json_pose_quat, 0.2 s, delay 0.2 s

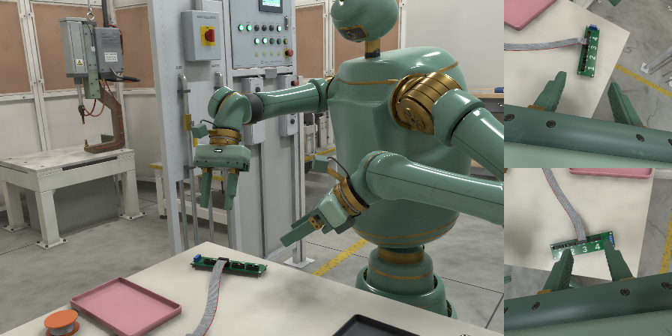R 541 177 137, 24 36 -90, 83 -56 0, 45. L 410 287 96, 66 -46 -60, -57 -82 1, 61. Camera 655 1051 415, -21 -95 -23, -97 23 -4
{"right": {"position": [0.541, 0.177, 0.137], "rotation": [0.103, -0.862, -0.456, -0.195], "gripper": 0.045}, "left": {"position": [0.410, 0.287, 0.096], "rotation": [0.137, 0.853, -0.265, 0.428], "gripper": 0.061}}

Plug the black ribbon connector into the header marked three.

{"done": true}
